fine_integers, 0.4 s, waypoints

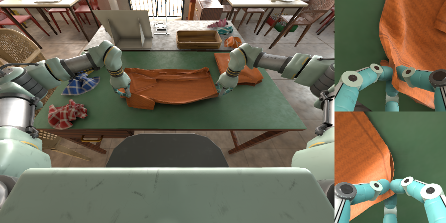R 530 -318 863, 0 -3 -100, -87 -49 1, 1, tips 0 -9 143, 7 4 143, -7 4 143. L 502 232 887, -1 4 -100, 97 -26 -1, 3, tips 0 15 143, 7 1 142, -7 -1 142. Base. Head 0 58. Camera 88 -1 1373, 53 0 -85, 0 -100 0
53030,-31843,86343,26928,-15653,254,104,0,-910,14281,683,412,14284,-729,431,14254,50239,23169,88713,-24693,-18903,-276,302,0,1507,14326,681,86,14201,-657,-53,14168,0,0,0,-5,10126

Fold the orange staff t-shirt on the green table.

53767,-31803,85864,26900,-15624,147,2481,0,1269,12764,-2103,-1199,11696,2075,-1191,11724,50997,23175,88251,-24659,-18872,-175,2347,0,-673,12992,-2302,1277,11682,2233,1339,11668,5504,350,-46,-33,10099
